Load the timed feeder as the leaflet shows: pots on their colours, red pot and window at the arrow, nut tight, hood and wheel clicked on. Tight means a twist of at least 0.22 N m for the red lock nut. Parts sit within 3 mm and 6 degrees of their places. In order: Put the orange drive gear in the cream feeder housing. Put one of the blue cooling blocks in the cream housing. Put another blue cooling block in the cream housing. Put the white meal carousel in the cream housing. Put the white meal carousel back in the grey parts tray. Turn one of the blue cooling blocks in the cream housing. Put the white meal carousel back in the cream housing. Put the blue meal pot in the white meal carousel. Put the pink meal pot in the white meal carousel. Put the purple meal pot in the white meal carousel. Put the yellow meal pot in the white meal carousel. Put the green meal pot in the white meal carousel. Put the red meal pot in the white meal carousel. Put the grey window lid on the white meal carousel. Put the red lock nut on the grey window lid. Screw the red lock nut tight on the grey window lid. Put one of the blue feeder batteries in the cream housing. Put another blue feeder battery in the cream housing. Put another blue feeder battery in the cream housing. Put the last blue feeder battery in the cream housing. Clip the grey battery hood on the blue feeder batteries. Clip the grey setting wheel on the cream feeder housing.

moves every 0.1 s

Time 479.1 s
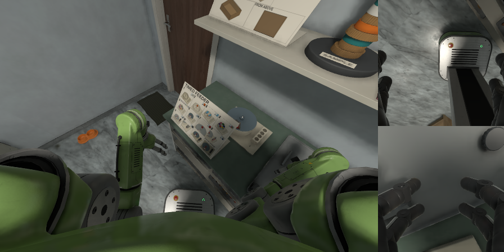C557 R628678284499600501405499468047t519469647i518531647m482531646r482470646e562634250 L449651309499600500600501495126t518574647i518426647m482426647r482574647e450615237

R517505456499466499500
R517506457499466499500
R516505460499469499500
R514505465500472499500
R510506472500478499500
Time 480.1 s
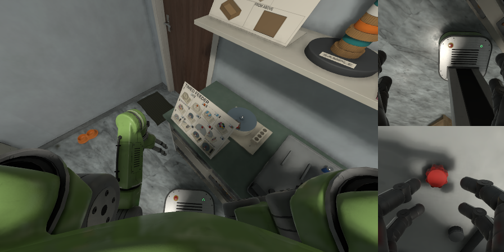C557 R639683258500600500450500414047t519469647i518531647m482531646r482470646e564632245 L449651309499600500600501495126t518574647i518426647m482426647r482574647e450615237

R500499500
R500500501e501505500
R500505502
R500510503
R501512503
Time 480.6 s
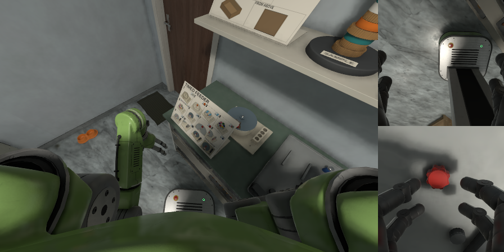C557 R639684259500600500450500414047t519469647i518531647m482531646r482470646e564633245 L449650309499600500600501495126t518574647i518426647m482426647r482574647e450614237

R501513502
R500511501500499499500
R499507500
hold
hold
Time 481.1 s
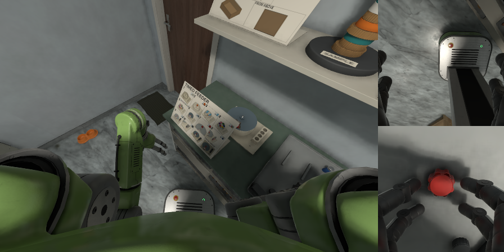C557 R640689259500600500450500413047t519469647i518531647m482531646r482470646e564634246 L449650309499600500600501495126t518574647i518426647m482426647r482574647e450614237

R499500499
hold
Rt500503500i500497500m500498500r500502500
Rt500509500i500491500m500492500r500508500
R499500500t500512500i500488500m500489500r500511500
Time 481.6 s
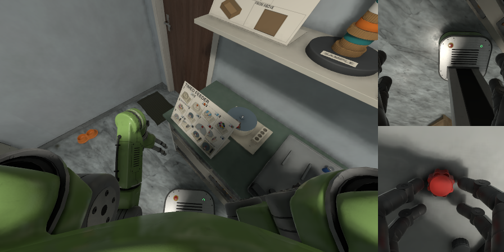C557 R640689259500600500450500413035t519475647i518526647m482526646r482474646e564634245 L449650309499600500600501495126t518574647i518426647m482426647r482574647e450614237

Rt500512500i500488500m500489500r500511500
Rt500501499i500499499m500494500r500503500
Rt500510496i500484494m500488496r500512496
Rt500521491i500469486m500476488r500525488
Rt500528486i500460479m500469481r500533481
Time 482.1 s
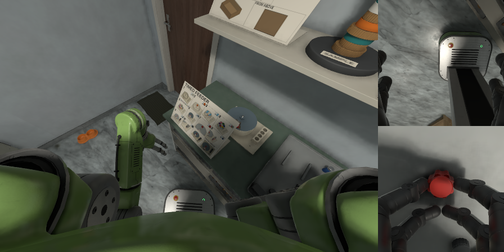C557 R639690259500600500450500413027t519479646i518522646m482506640r482494641e564635245 L449650309499600500600501495126t518574647i518426647m482426647r482574647e450614237

Rt500525488i500465482m500482489r500519489
Rt499521492i500471488m500490496r500510496
Rt499514496i500479493m500498501r500502501
R500500500r500502500
Rr500503499
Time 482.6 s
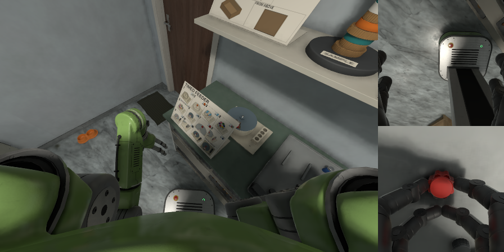C557 R640690259501600500450500413027t518479647i518522646m482507642r482494642e564635245 L449650309499600500600501495126t518574647i518426647m482426647r482574647e450614237

hold
hold
R497494504500498500500
R494489510500495500500
R490487520500489500500
R486488530500484500500
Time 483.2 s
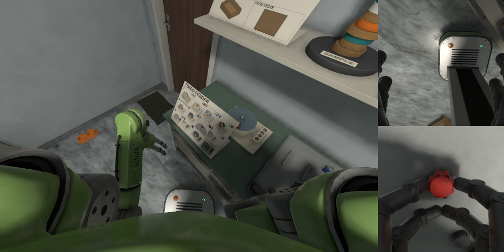C557 R637686263501600500457500410027t518479647i518522647m482507642r482494642e563634246 L449650309499600500600501495126t518574647i518426647m482426647r482574647e450614237

R481488539500479501500
R478488546500475501500t500517494i499476491m500495497r500506497
R477488549500474500500t501519492i499472489m500491495r500509495
R477487550501473500500t501522491i499469486m500487493r500513493
R477487549501473501500t500525489i499465484m500485492r500516491
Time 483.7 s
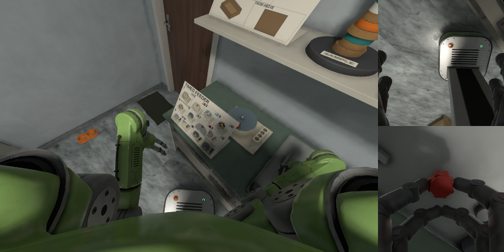C557 R627680286501600499499499400027t519480647i518522646m482506641r482494641e561631249 L449650309499600500600501495126t518574647i518426647m482426647r482574647e450614237

R477487549501473501500t500527487i499462481m500482489r500519489
R477487549501474500500t500529486i499459478m500479487r500521487
R477487549501474500500i499459478
R477487549501474501500i499459478
R478486550501475501500i499459478
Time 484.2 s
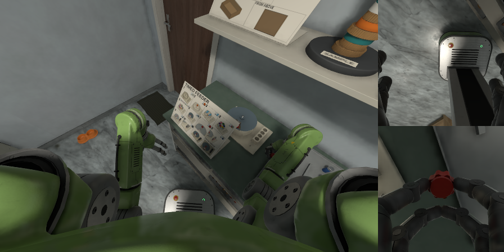C557 R615674312501600499545499410026t519480646i518522646m482505641r482495641e563628258 L449650309499600500600501495126t518574647i518426647m482426647r482574647e450614237

R477486550501476501500
R477486549501477500500
R477486549501478500500
R477486549501478500500
R477487549501479501500
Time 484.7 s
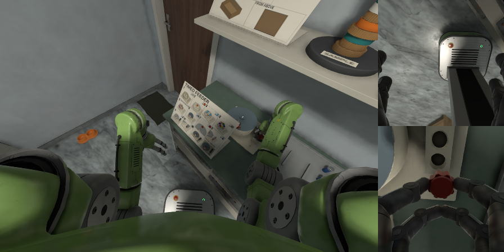C557 R603668338500600499577499436026t519480646i518522646m482505641r482495641e566621273 L449650309499600500600501495126t518574647i518426647m482426647r482574647e450614237

R478487549501480501500
R478486548501481500500
R478486548501481500500
R480488544501483500500
R482491538501486500500
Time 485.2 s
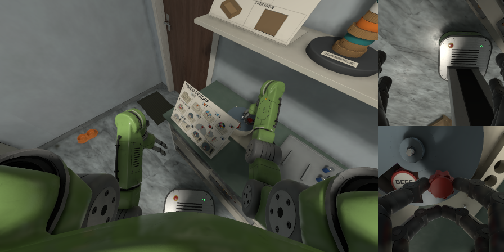C557 R592662362500600498594499466026t519480646i518522646m482505641r482495641e566611291 L449650309499600500600501495126t518574647i518426647m482426647r482574647e450614236

R486497529502489500500
R491502521502492500500
R495503510
R499500503501499500500
Rt499526488i500462481m500482490r500518490
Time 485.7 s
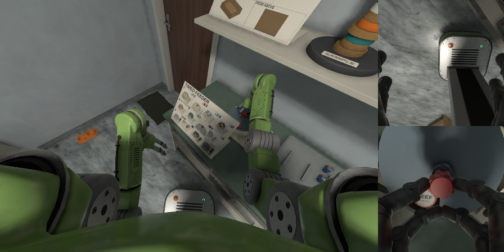C557 R587662372500600499597500477026t519480646i518522646m482505641r482495641e565608299 L449650309499600500600501495126t518574647i518426647m482426647r482574647e450614236

Rt499520492i500470488m500490496r500510495
Rt499514495i500479493m500498500r500502499
hold
R500501499t500514495i500478492
R500504499501500501500
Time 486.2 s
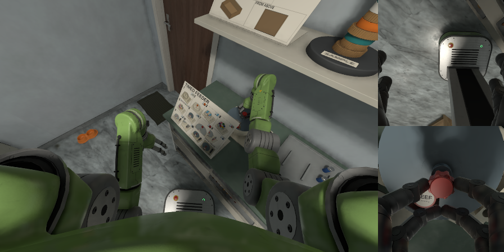C557 R587662372500600500597500477027t518480647i518522647m482506642r482494642e565608299 L449650309499600500600501495126t518574647i518426647m482426647r482574647e450614236

R501506499
R501507499
R500506499
R499506499
R499504499
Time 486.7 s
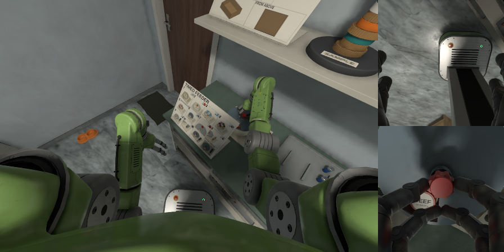C557 R588665372499600500597501477027t518480647i518522647m482506642r482493642e566610298 L449650309499600500600501495126t518574647i518426647m482426647r482574647e450614236

R499504499
hold
R500501499t500516494i499476491m500495497r500506497
Rt500519493i499472489m500491496r500509496
Rt500516494i499476491m500495498r500506498
Rt500519493i499472489m500492496r500509496
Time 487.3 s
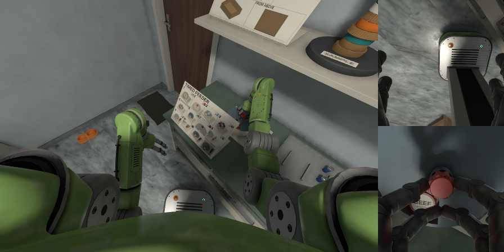C557 R588666372499600501597501477027t518480647i518522647m482506642r482494642e566610298 L449650309499600500600501495126t518574647i518426647m482426647r482574647e450614237

R498501500500512500500t500523490i499467485m500487492r500514492
R496501501500535500500t500525488i499464482m500483490r500517490
R494501503499552500500t500527487i499461480m500481489r500519488
R494501505499558500500t501528487i499460479m500480488r500520488
R495501506500559500500t501528486i499459478m500479487r500521487
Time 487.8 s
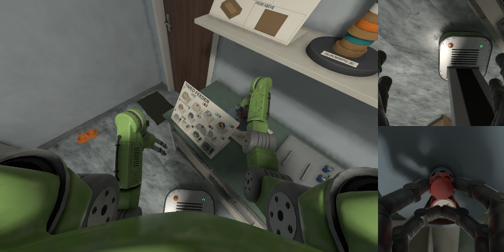C557 R586667374500600500558500419025t518481646i518522646m482505641r482495641e565611300 L449650309499600500600501495126t518574647i518426647m482426647r482574647e450614237

R496501506500559500500i499459478
R498501507500559500500i499459478
R500501507500559500500
R502500507500559500500
R503500506501559500500
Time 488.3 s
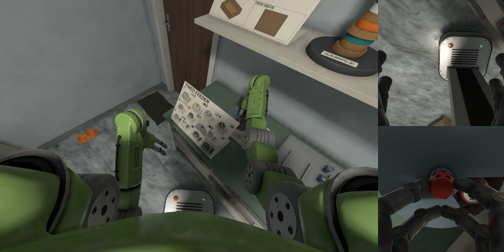C557 R586667378501600500458500409025t519481646i518522646m482505641r482495641e565611304 L449650309499600500600501495126t518574647i518426647m482426647r482574647e450614237

R504500505501559500500
R506500505501558500500
R507500503500558500500
R507500502500558500500
R507500500500559500500
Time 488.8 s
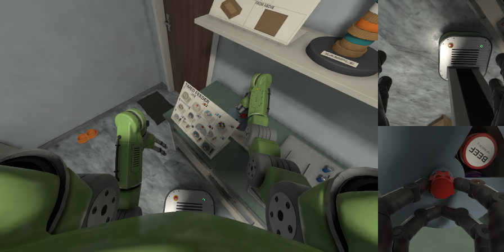C557 R589667380501600499401501490025t519481646i518522646m482505641r482495641e567610306 L449650309499600500600501495126t518574647i518426647m482426647r482574647e450614236

R507500499501559500500
R507500497501559500500
R507500496500559500500
R506500495500558500500
R504500493500558499500
